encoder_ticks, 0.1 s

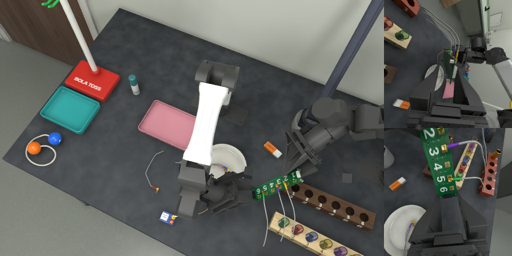R joints 11 20 98 68 40 63, 343 -86 140, -21 73 -65, 85 46 24, 39. L joints 76 -12 125 15 124 -94, 279 -22 209, 71 -49 -51, 10 -64 76, 36. Camera 625 -123 1048, -39 -20 -90, -44 90 -1
2176,2276,3161,2823,2508,2770,39,2909,1914,3465,2223,3462,976,36

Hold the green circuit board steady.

2176,2276,3161,2823,2508,2770,29,2900,1914,3465,2223,3435,963,36
